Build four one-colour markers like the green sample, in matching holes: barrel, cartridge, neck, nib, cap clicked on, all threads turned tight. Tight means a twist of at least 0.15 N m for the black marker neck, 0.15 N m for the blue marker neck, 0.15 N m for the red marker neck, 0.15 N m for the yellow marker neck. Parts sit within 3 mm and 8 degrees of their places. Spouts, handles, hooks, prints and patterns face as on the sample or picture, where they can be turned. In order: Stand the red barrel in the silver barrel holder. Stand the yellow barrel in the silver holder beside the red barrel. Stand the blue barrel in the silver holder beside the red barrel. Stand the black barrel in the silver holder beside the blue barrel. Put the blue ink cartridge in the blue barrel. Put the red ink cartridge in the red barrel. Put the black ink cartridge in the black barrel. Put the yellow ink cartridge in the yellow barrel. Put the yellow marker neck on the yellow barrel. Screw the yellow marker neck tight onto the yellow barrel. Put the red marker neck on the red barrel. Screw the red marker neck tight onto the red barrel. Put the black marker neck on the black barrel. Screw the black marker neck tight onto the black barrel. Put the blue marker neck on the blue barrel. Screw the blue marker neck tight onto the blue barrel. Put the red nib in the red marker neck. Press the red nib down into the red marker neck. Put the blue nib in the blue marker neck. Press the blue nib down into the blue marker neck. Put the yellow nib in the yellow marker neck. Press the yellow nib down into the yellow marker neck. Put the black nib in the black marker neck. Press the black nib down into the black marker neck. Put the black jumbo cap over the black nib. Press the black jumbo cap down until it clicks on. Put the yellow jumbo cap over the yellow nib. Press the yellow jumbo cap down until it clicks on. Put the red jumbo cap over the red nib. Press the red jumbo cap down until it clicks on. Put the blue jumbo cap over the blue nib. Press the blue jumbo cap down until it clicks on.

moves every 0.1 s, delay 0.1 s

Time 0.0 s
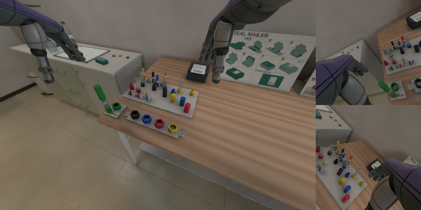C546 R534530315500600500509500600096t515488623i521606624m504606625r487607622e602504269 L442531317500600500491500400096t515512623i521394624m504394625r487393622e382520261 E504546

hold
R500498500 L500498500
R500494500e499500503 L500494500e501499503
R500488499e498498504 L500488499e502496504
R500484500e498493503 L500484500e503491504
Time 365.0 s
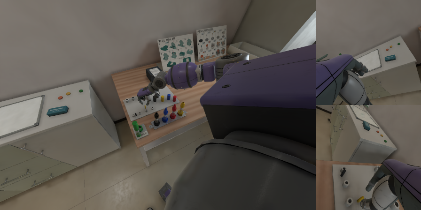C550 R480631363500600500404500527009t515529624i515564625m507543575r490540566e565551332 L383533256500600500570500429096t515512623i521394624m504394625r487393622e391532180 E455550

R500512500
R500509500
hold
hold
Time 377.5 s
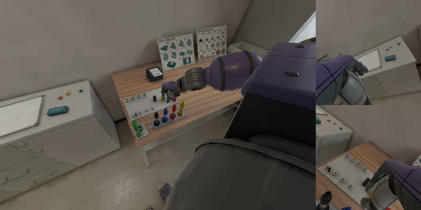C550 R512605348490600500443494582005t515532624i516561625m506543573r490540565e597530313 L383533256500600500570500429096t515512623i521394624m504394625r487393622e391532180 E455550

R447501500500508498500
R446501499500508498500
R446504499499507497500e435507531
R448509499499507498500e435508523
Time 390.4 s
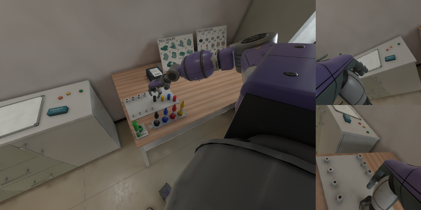C550 R496623375498600499412499547020t515522624i515572626m507543574r490540566e575537331 L383533256500600500570500429096t515512623i521394624m504394625r487393622e391532180 E455550

R499515516501503498500
R500509507
hold
hold
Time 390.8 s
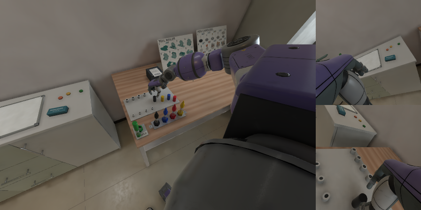C550 R496628381500600500414500550020t515522624i515572626m507543574r490540566e567539334 L383533256500600500570500429096t515512623i521394624m504394625r487393622e391532180 E455550

hold
R501506500
R502511501
R501514500
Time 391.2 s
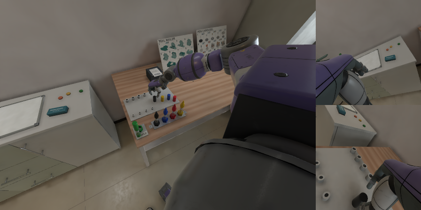C550 R496630381500600500414500550020t515522624i515572626m507543574r490540566e567540334 L383533256500600500570500429096t515512623i521394624m504394625r487393622e391532180 E455550

R500512500
R500511500
R500507500
hold
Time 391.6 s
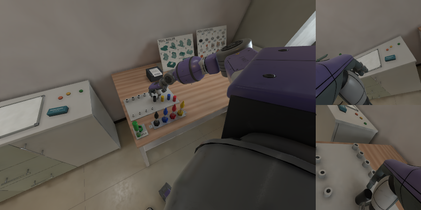C550 R496635381500600500413500550020t515522624i515572626m507543574r490540566e565542334 L383533256500600500570500429096t515512623i521394624m504394625r487393622e391532180 E455550

R500501500
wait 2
Rt500503501i500496500
Rt500505501i500494500
Rt500505500i500494500
Rt500507500i500493500
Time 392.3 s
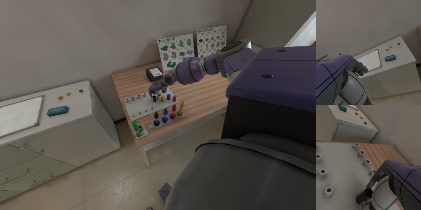C550 R496635381500600500414500550017t515524625i515569626m507543574r490540566e565543334 L383533256500600500570500429096t515512623i521394624m504394625r487393622e391532180 E455550

Rt500506500i500493500
Rt500502500i500495500
Rt501505498i501494498r500500499
Rt501510496i502490496m500500497r500500497
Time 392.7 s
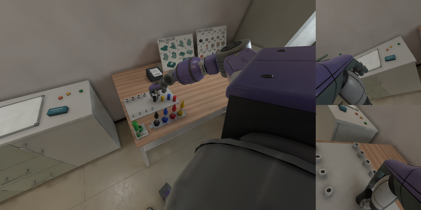C550 R496635381500600500414500550011t515528625i515564627m507543574r490540566e565543334 L383533256500600500570500429096t515512623i521394624m504394625r487393622e391532180 E455550

R500499500t502515495i502487495
R500492497m500500497r500500497
R501484492m500500497r500500497
R502476482t501513497m500500497
